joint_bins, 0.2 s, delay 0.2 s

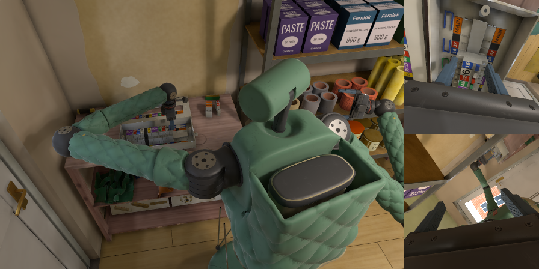R joints -47 29 68 134 -30 76 -132, 281 -516 272, 50 86 5, -31 23 -92, 110. L joints 87 52 -95 121 84 -84 -35, 647 194 99, 1 -1 -100, -97 24 -1, 55. Torso joints 691. Base. Camera -461 454 1139, 66 -26 -71, -38 -92 -2

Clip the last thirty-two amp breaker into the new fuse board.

128 129 131 129 130 127 130 255 130 105 130 115 131 126 138 148 122 128 128 128
